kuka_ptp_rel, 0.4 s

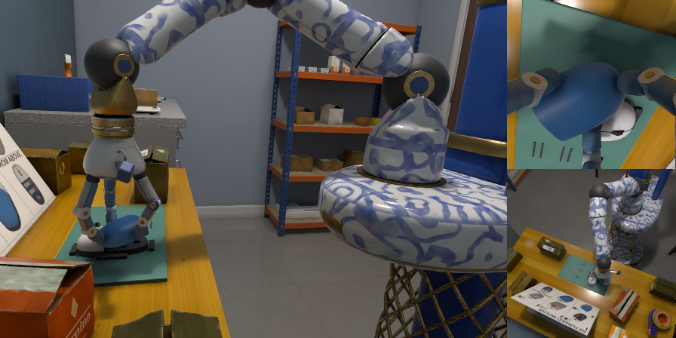R joints 36 55 45 92 -47 53 48, 570 -52 71, 1 -1 -100, 93 -36 1, 57, tips 0 -37 146, 27 16 145, -35 21 147. Torso joints 513. Base. Camera 565 529 312, -35 -91 -23, -94 35 6

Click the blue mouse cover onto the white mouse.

PTP_REL {A1 4.96, A2 1.20, A3 5.46, A4 1.37, A5 -3.93, A6 2.63, A7 -29.21}
GRIP(42.1)
